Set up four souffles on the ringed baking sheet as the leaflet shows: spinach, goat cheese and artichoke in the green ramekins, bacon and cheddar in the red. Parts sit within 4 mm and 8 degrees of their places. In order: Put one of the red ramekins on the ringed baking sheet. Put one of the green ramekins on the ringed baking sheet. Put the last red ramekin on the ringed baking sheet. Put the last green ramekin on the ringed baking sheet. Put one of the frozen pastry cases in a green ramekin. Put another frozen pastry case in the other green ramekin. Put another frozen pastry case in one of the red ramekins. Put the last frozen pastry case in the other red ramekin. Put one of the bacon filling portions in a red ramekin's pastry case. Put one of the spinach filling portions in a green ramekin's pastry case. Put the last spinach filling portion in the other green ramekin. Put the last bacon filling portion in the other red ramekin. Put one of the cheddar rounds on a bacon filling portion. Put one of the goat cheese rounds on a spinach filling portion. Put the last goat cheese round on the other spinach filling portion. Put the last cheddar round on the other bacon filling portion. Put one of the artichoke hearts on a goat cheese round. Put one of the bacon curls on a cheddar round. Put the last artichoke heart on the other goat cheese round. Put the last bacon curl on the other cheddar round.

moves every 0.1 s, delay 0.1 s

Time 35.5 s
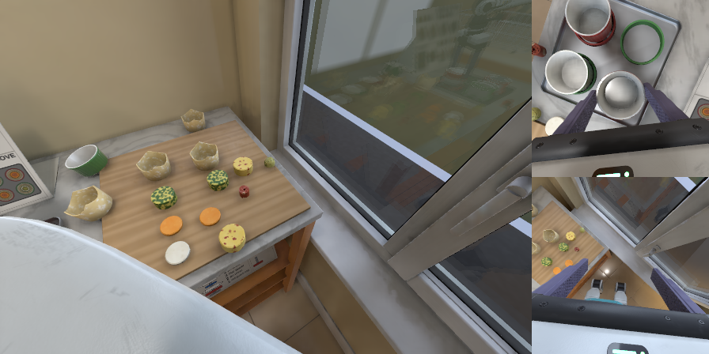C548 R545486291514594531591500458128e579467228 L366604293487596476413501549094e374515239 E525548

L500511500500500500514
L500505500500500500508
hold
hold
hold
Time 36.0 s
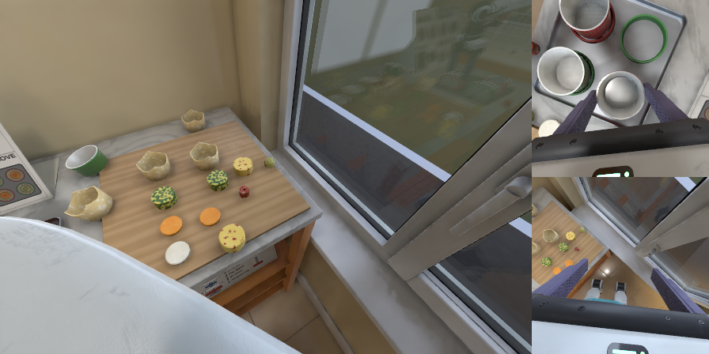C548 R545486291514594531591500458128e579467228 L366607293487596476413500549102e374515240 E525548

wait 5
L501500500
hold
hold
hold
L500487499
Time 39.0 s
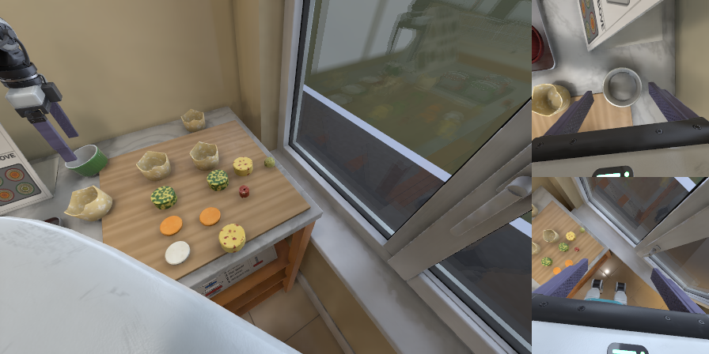C548 R545485291514594531591500458128e579467228 L367594363494600495449501586112e381538293 E525548

hold
L499511500501500501494
L499522500
L500527500
L500526501500500500500
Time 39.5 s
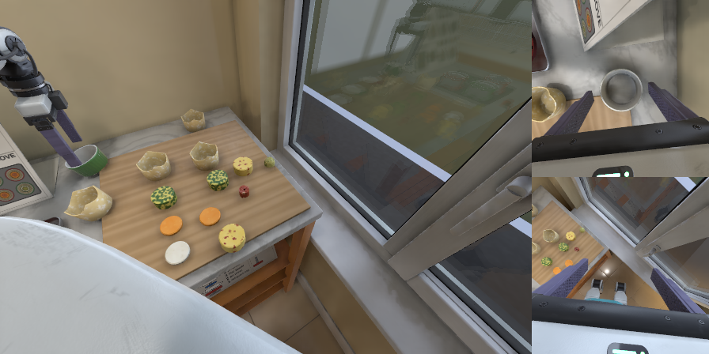C548 R545485291514594531591500458128e579467228 L367602363492600496449500586106e380538292 E525548

L500521501500500500479
L500515500
hold
L499509500
hold
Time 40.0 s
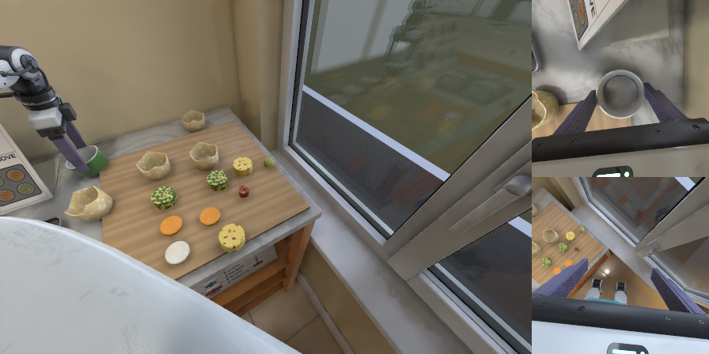C548 R545486291514594531591500458128e579467228 L366607364492600497449499586093e380538292 E525548

hold
L500495500
L500480500
L499463500
L501455497
L505457490500498501500
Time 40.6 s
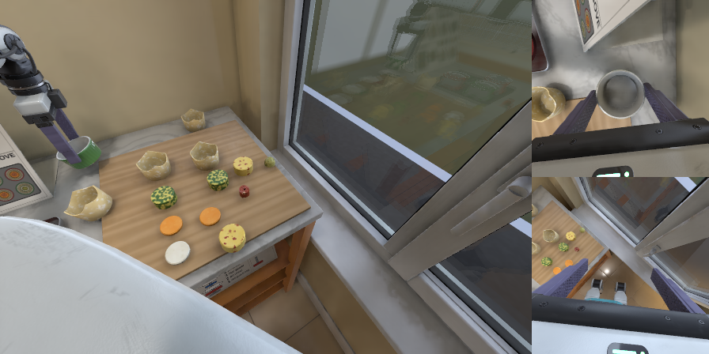C548 R545485291514594531591500458128e579467228 L367593363492600496449500586093e381538292 E525548

L509464480499495501500
L514477466499491501500
L519490454498487501500e482477457
L519499446497485501500e485478455
L516501445497484501500
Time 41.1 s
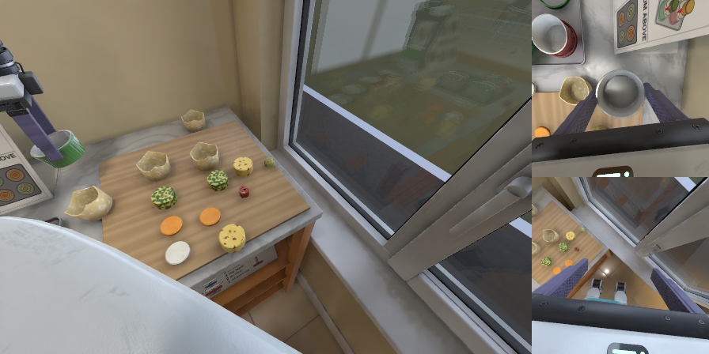C548 R545486291514594531591500458128e579467228 L374583344490599493434499575093e373528275 E525548

L506501444497483501500
L495500444497482500500
L484500446496481500500e499486456
L476500448496481501500e502488459
L470500452496482501500e504489462
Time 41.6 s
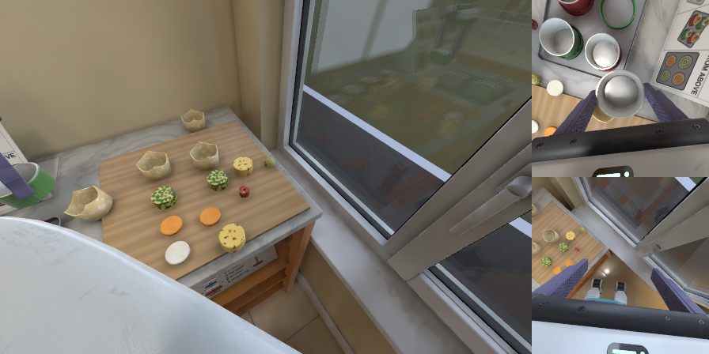C548 R545485291514594531591500458128e579467228 L370583314491598484413500549093e372518250 E525548

L467499455497482501500e505492467
L465499456496482501500e505495471
L463499457496483501500
L462499459497483501500
L464501460497484501500
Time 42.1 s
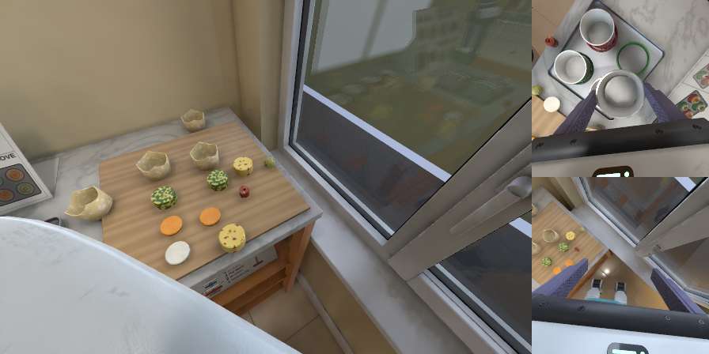C548 R545486291514594531591500458128e579467228 L351583290497597476402501517093e375515235 E525548

L468511464497486501500
L473521471497488501500e500508493
L484526482498493501500
L493524493499497501500
L498514499
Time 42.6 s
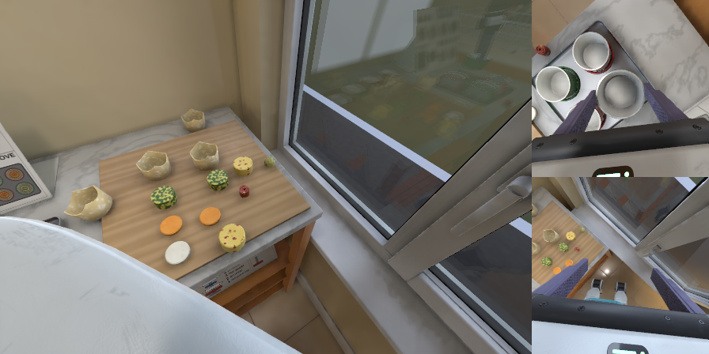C548 R545485291514594531591500458128e579467228 L339593277501596472400501499093e375517231 E525548

hold
hold
L501499500
hold
L500501500
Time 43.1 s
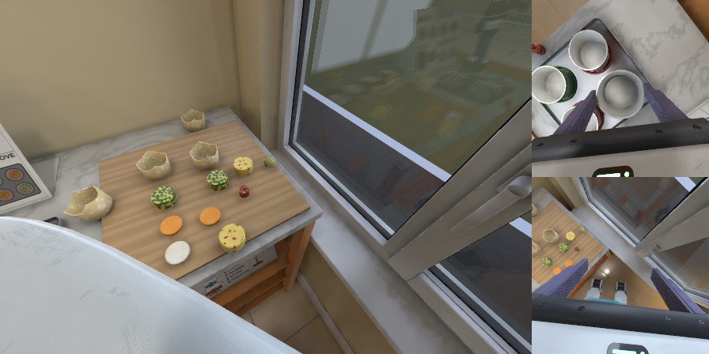C548 R545485291514594531591500458128e579467228 L339595277501596472400500499093e375518231 E525548

L500510500
L500519501
L501522501
L500521500
L500516500
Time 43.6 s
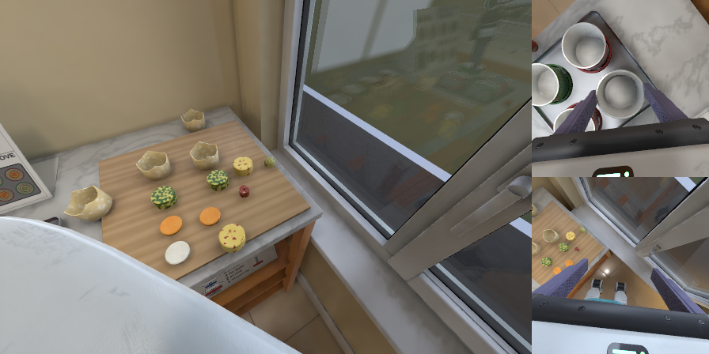C548 R545485291514594531591500458128e579467228 L339604277501596472400501499093e374520233 E525548

L500511500500500501514e499506499
L500506500500500501509
hold
hold
hold
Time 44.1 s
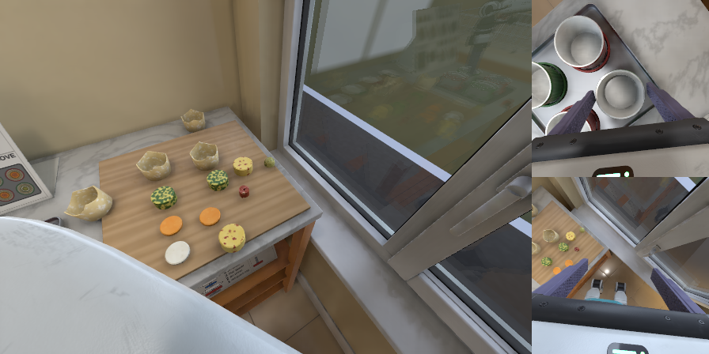C548 R545485291514594531591500458128e579467228 L339607277500596472400500499102e374522233 E525548

hold
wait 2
L500487500
L501473501500500500493
L504464505501500500500
L508464511501499500500e502491500
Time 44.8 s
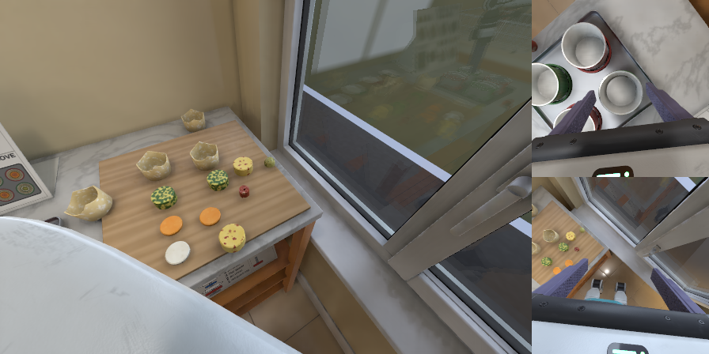C548 R545485291514594531591500458128e579467228 L340597278500596473400500499102e375518232 E525548

L516475524503498500500
L526489538505497499500
L530497545505497500500
L531499546505497500500e495504520
L531500546506497500500e495507520
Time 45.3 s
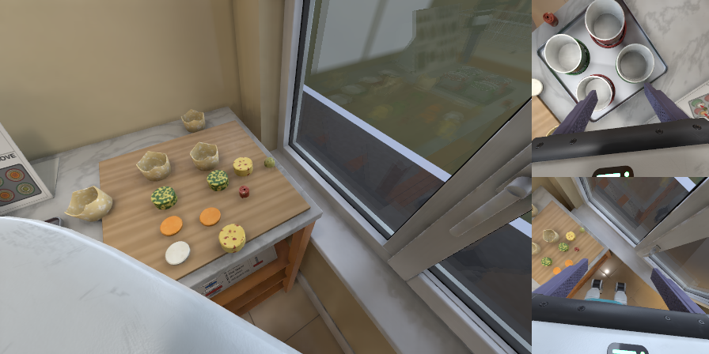C548 R545486291514594531591500458128e579467228 L353590298501598480400499494095e373518239 E525548

L531501546507497500500e495508522
L531501545506497500500e496507525
L530500545506497500500e497506526
L530500546506497500500e498507528
L531500546506496500500e499508530
